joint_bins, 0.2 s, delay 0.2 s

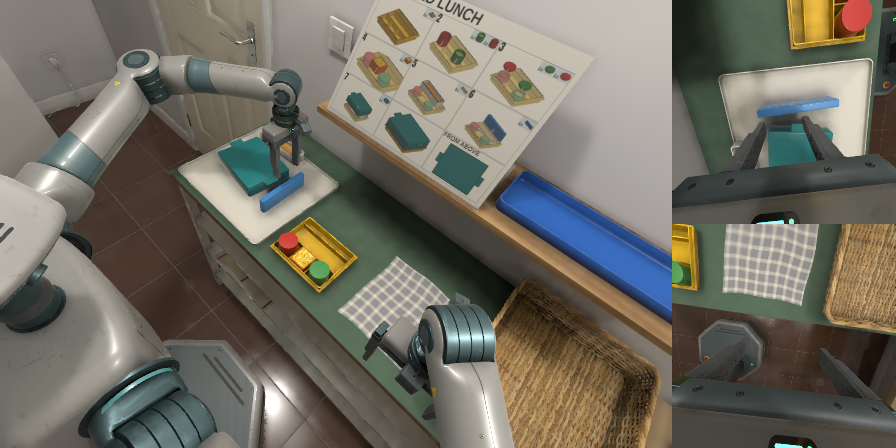R joints 154 75 -129 126 -64 101 -132, 392 -426 189, 0 0 -100, 0 -100 0, 128. L joints 103 32 -95 88 101 -93 -32, 658 180 105, 0 0 -100, -100 -4 1, 67. Torso joints 542. Base. Camera 171 -380 825, 49 34 -80, 69 -72 11

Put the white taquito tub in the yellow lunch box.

128 128 128 128 128 128 128 255 126 128 126 100 125 126 99 134 128 128 128 128
